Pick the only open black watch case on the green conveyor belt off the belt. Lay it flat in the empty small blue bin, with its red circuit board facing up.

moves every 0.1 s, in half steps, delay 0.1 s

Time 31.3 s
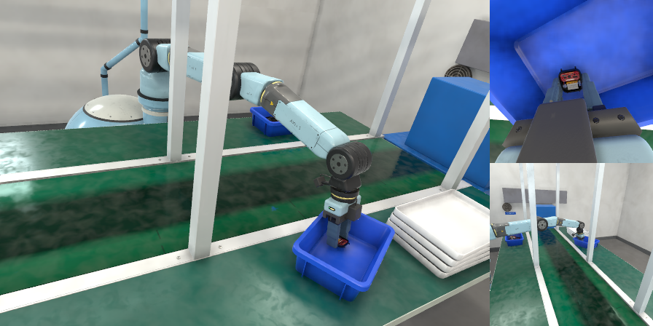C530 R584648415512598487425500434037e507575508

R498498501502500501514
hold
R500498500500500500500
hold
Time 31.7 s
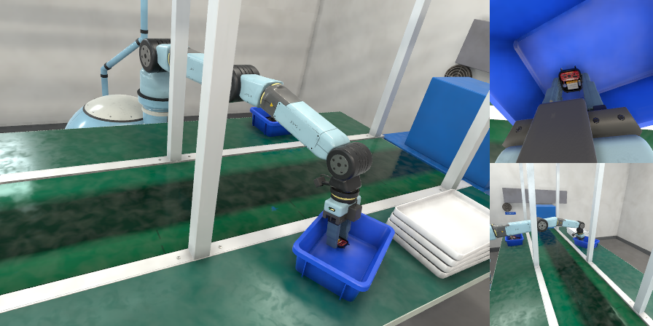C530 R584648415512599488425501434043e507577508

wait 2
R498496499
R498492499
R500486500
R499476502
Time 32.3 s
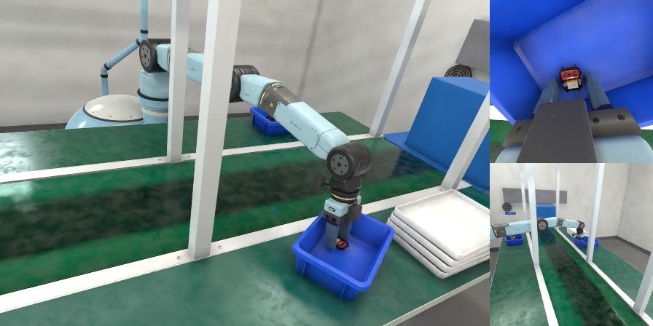C530 R584647415511599487425500434051e507577508

R499466502
R498456501
R498450501
R494442505
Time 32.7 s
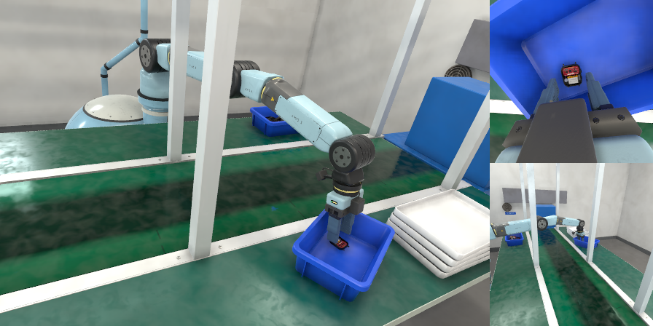C530 R584641415512599487425500434051e507573508

R492440506
R491438510
R492444512500500500540
R489444516500500500540
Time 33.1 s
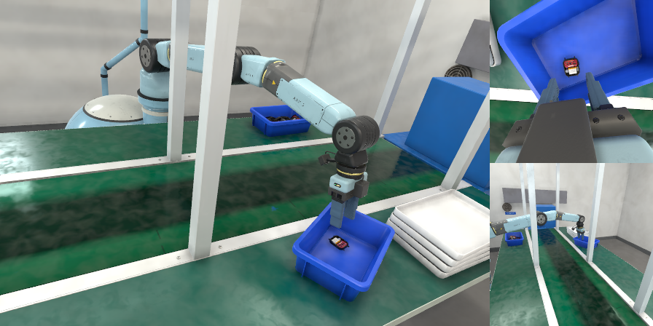C530 R583629417512599487425500434051e506561510

R485446516500500500540
R482446520500500500540
R481448524
R481452524
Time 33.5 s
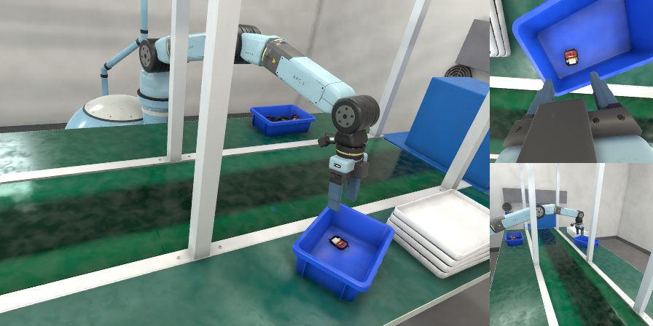C530 R580618420512598487425500434072e504546513

R481456522
R484462518
R487468517
R490478512
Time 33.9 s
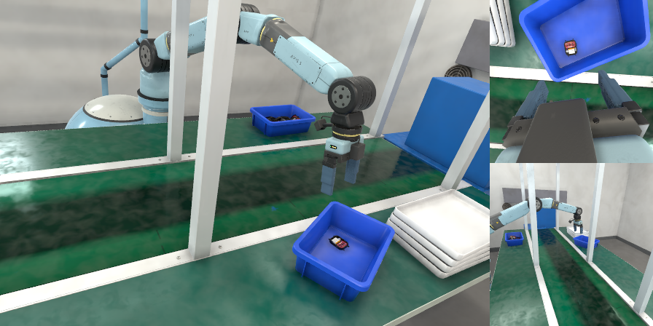C530 R576609425512598487425500434094e500533518

R493484508
R494492505
hold
hold
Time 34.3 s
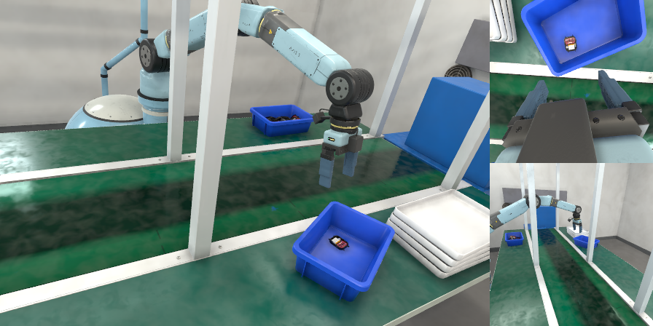C530 R575607427512599487425500434094e499529519

R500496500
hold
hold
hold
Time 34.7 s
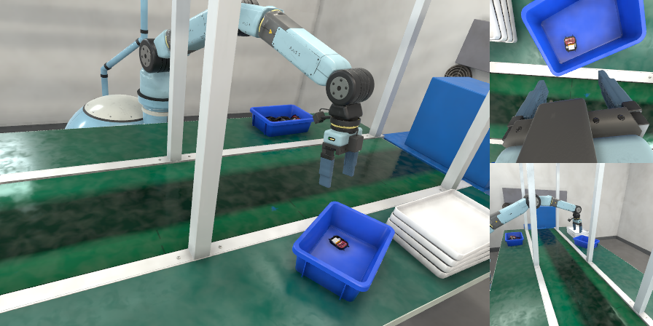C530 R575606427512599487425500434094e499529519

hold
hold
hold
hold
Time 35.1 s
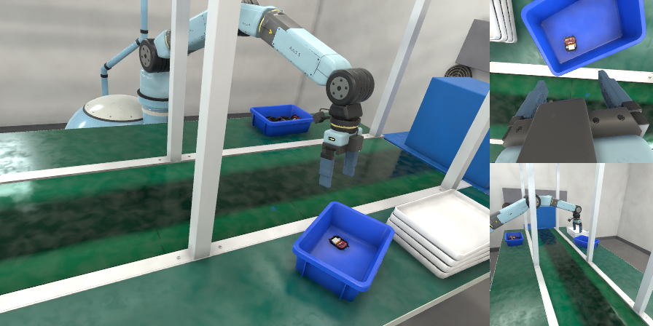C530 R575606427512599487425500434094e499529519

done
